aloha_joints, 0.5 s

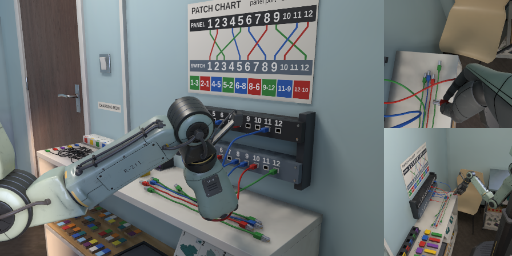R joints -35 12 108 24 -102 89, 420 408 98, -43 75 -50, 55 -22 -81, 0, tips 20 42 148, 22 68 150, 8 54 78, -14 51 69. Torso joints 645. Base. Camera 698 -254 411, -45 87 -20, 89 45 0
[-0.612, 0.209, 1.880, 0.412, -1.787, 1.558, 0.00, 0.020, 0.042, 0.148, 0.022, 0.068, 0.150, 0.008, 0.054, 0.078, -0.014, 0.051, 0.069, 0.645, 0.000, 0.000, 0.000]

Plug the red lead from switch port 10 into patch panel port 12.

[-0.522, 0.551, 1.467, 0.732, -1.928, 1.663, 0.00, 0.020, 0.049, 0.146, 0.023, 0.060, 0.148, 0.008, 0.053, 0.078, -0.014, 0.051, 0.070, 0.645, 0.000, 0.000, 0.000]
